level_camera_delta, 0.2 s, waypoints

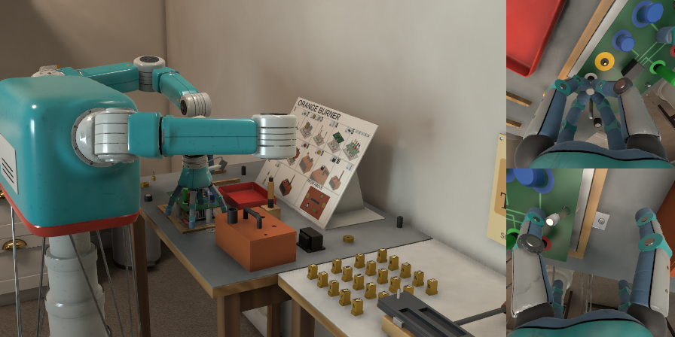R -142 581 1492, 1 100 4, -7 4 -100, 126, tips 0 -73 123, 73 0 123, 0 73 123, -72 0 124. L -150 557 1665, 2 100 1, 27 0 -96, 5, tips 0 10 122, 10 0 123, 0 -8 122, -8 0 122. Base. Camera 638, 0 30 95, 100 0 0

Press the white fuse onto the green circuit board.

R500505498496500500491t500508502i500500500m500500500r500500500 L500505500500500500495t500477482i465502468m501532472r533502472 B500500500
